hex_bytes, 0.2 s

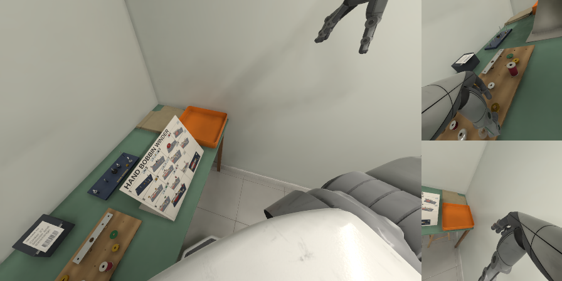R 373 121 479, 0 100 0, -45 0 90, 104, tips 9 -10 133, 25 112 135, 7 113 135, -11 113 131. L -429 704 -130, 8 99 6, 59 0 -81, 19, tips 16 -26 122, 17 -76 123, 7 -47 80, -11 -44 71. Base. Camera 736, 0 75 66, 100 0 0

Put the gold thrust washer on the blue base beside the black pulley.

8008008008008008000008008008008008008008008008008008008007F580186C800800800D07800800800800800800800800800800800800800800800
